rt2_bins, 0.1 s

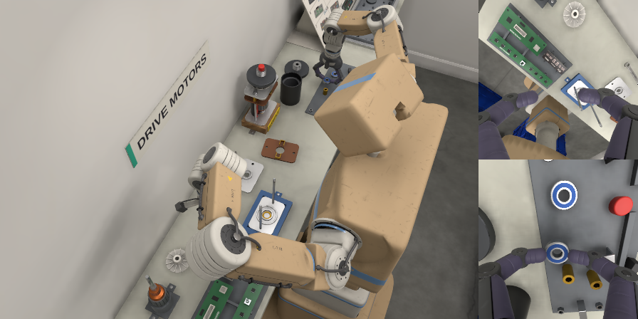R 302 -630 30, 0 0 -100, -99 13 0, 25, tips 0 -22 130, 0 19 130. L 330 235 316, 0 0 -100, 72 -69 0, 47, tips 0 32 130, 0 -32 130. Base. Camera 4 661 1388, 28 -49 -83, -89 -44 -4

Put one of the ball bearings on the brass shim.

0 126 144 138 128 128 127 235 128 128 128 128 128 128 128 128 128 128 128 128 159 128 128 128 128 128 128 128 128 128
